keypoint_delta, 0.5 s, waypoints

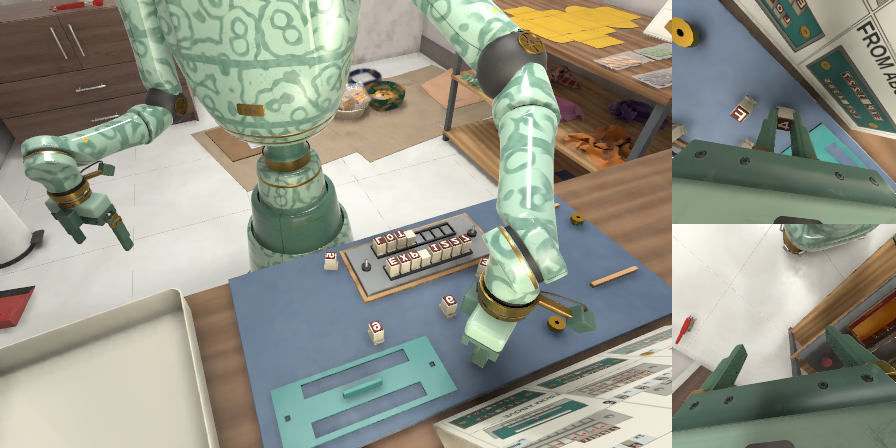R -535 583 594, 0 100 0, 98 0 -22, 110. L 189 542 293, 0 100 0, -63 -1 -78, 19. Base. Camera 585, -4 69 73, 100 5 0

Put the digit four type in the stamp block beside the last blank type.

R500500500 L495461520503500511501499491 B500500500
